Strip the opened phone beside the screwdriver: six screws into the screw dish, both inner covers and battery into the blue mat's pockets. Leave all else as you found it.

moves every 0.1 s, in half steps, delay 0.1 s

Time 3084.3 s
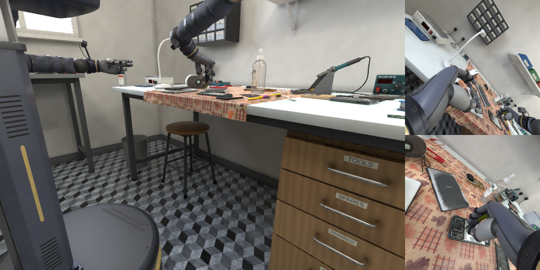C517 R503508491513599510583484554003t516538624i524558625m506555625r490543556l478542551e522440411 L403486529597500475475500403035t515478624i524428625m506428625r490460566l478461559e312483448

R503518495497476501500
R502518497497476501500
R502518497497476501500
R503518495496476502500
R503518495498476503500
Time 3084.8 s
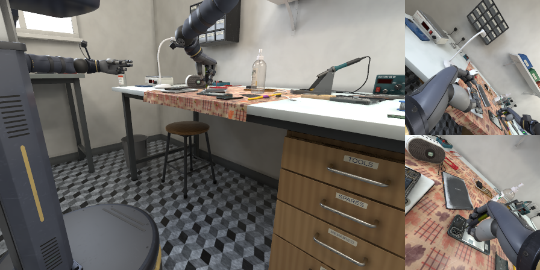C517 R503508491511599513569483571003t516538624i524558625m506555625r490543556l478542551e525436405 L403486529597500475475500403035t515478624i524428625m506428625r490460566l478461559e312483448

R502518497499476502500
R502518497497476501500
R502518497497476501500
R503518495497476501500i498491497m499494497e507488485
R503518495499476502500e506486487
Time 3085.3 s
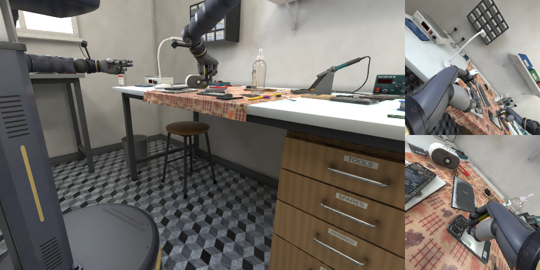C517 R503508491508599515551484584003t516538624i524558625m506555625r490543556l478542551e527433400 L403486529597500475475500403035t515478624i524428625m506428625r490460566l478461559e312483448

R504518498499476502500
R504518498497476501500
R505518496497476501500
R505518496497478501500
R504518498497478501500
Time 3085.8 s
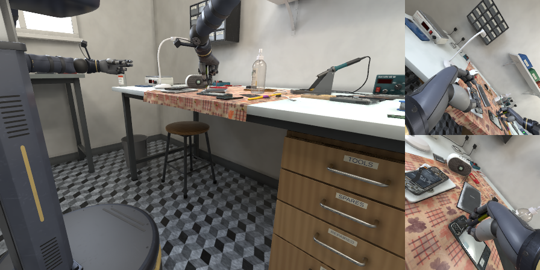C517 R503508491504599516530483594002t515538624i524557625m506554625r490543556l478542551e528429396 L403486529597500475475500403035t515478624i524428625m506428625r490460566l478461559e312483448

R504516498497476501500
R504516498497478501500
R504514498497480501500
R504514498497484501500
R504512498499490502500
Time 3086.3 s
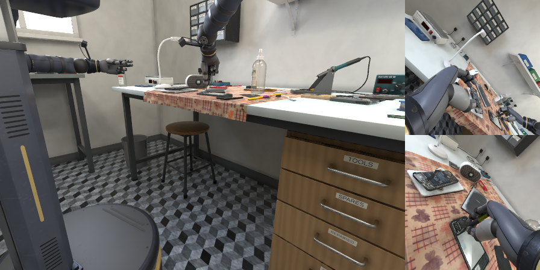C517 R503508491501599516510484598002t515538624i524557625m506555625r490543556l478542551e529425395 L403486529597500475475500403035t515478624i524428625m506428625r490460566l478461559e312483448

R504512498499494502500
Rt501516494m500495498
hold
hold
hold
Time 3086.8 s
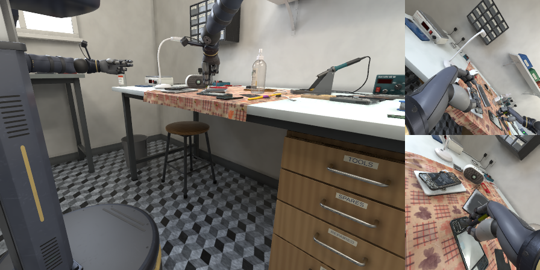C517 R503508491499599516505484599002t515539624i524557625m506555625r490543556l478542551e530423395 L403486529597500475475500403035t515478624i524428625m506428625r490460566l478461559e312483448

R503510499t500508497i499496498m500497499
R502508501t500499500i500499500m500499500
Rt500498500i500501500m500501500
R500508500498504499500t500498500i500503500m500503500
R499508497498520499500t500497500i500504500m500505500
R498508499500538500500t500493500i500508500m500510500r500499502l500499501e494532501
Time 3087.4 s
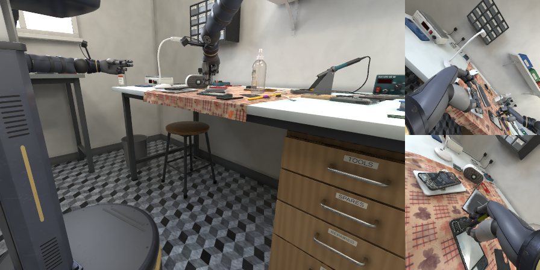C517 R503508491500599516506484599007t515536624i525559625m505556625r490543556l478542551e530424396 L403486529597500475475500403035t515478624i524428625m506428625r490460566l478461559e312483448

R498508499499556502500i499505500r500497503l501498505e490538515
R496508500499572502500t500495500r500498506l500498504e486542534
R496508500498578499500m501502500r500499504l501498506e479544551
R494508501498580499500e472544565
R496508502498580499500r500500502l501500504e466544571
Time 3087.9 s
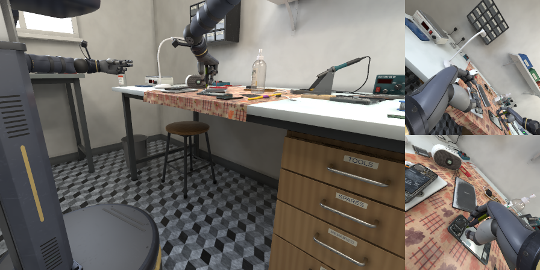C517 R503508491507599514557485581022t515529624i524565625m506566625r490540561l478540555e527433401 L403486529597500475475500403035t515478624i524428625m506428625r490460566l478461559e312483448

R498508503498580499500r500500502l500500502e460544574
R498508503500580500500r500500502e453542572
R498508503500578500500r500500502l500500501e451538568
R496508502497566501500r500500502
R497508501497548501500r500500502
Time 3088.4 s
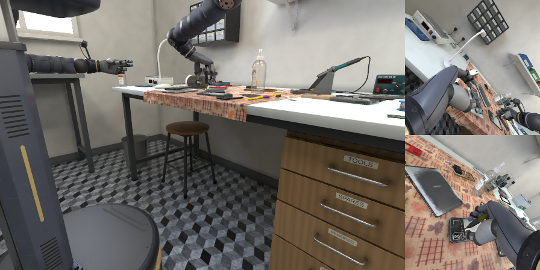C517 R503508492515599506597485521022t515528624i524565625m506566625r490540564l478539559e516443420 L403486529597500475475500403035t515478624i524428625m506428625r490460566l478461559e312483448

R500508500498526499500
hold
hold
hold
hold
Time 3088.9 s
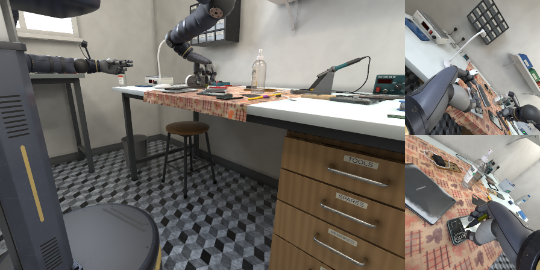C517 R502508492516599501599484499022t515528624i524565625m506566625r490540566l478539560e511447425 L403486529597500475475500403035t515478624i524428625m506428625r490460566l478461559e312483448

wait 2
Rt500504500i500497500m500495500
hold
Rm500495500
Rt500503500i500497500m500495500
Rt500503500i500497500m500495500
Ri500497501m500496500
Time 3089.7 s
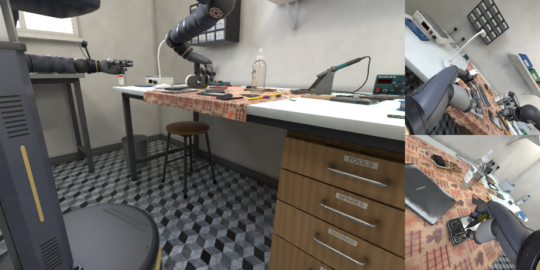C517 R502508492516599501599484499014t515533624i524562625m506560625r490540566l478539560e511447425 L403486529597500475475500403035t515478624i524428625m506428625r490460566l478461559e312483448

Rt500503501i500497501m500499500
Rt500503500i500496500
Rt500500499i500498499m500498499
Rt500505498i499496498m499495498r500500499l500500499
Rt501512495i498493497m499492496r500500497l501500497
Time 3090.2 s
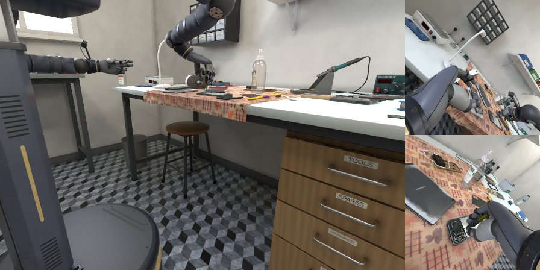C517 R502508492516599501599484499007t515536624i524559626m507558626r490540566l478539560e511447425 L403486529597500475475500403035t515478624i524428625m506428625r490460566l478461559e312483448

Rt502516494i498491497m499491496
R500508500r500500497
Rt501514495r500500497l501500497
Ri498491497
R501512498t501515495r500500497
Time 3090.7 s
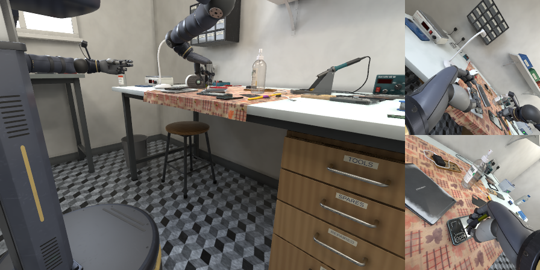C517 R502508492516599501599484499003t515538623i524558625m505554624r490540561l479539556e511447425 L403486529597500475475500403035t515478624i524428625m506428625r490460566l478461559e312483448

R501514498i498490497r500501497l500500498
R501516498
hold
R501518498499496502500i499490496m500494498r500501498l500501498
R502518497499492502500
R500518496498486503500i499491497m500493497
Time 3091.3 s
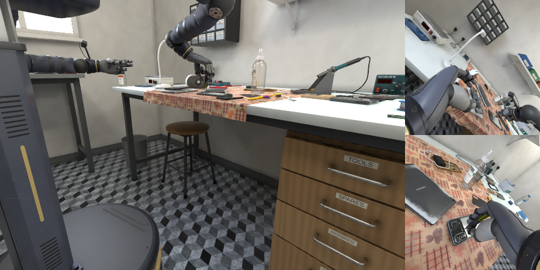C517 R502508492516599502599484500003t515538623i523558626m505554624r490541558l479540553e511447425 L403486529597500475475500403035t515478624i524428625m506428625r490460566l478461559e312483448

R502518497498482503500r499501499l500501499
R502518497499478502500
R502518497499476502500
R502518497497476501500t502513495i497491496m500496498r500501499l500501500
R502518497497476501500e514490483
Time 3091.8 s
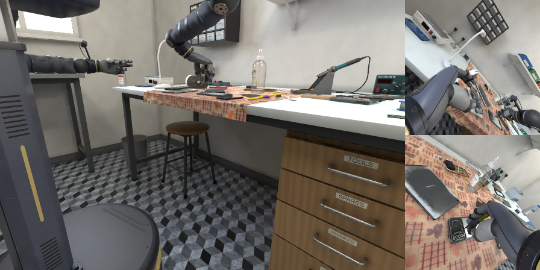C517 R502508491515599505597484517001t515539623i525558626m506552624r490542556l478541551e515445421 L403486529597500475475500403035t515478624i524428625m506428625r490460566l478461559e312483448

R502518497499476502500t502512495m500497498e515488481
R502518497499476502500t502514495
R503518495499476502500m500496498
R502518497499476502500
R502518497497476501500
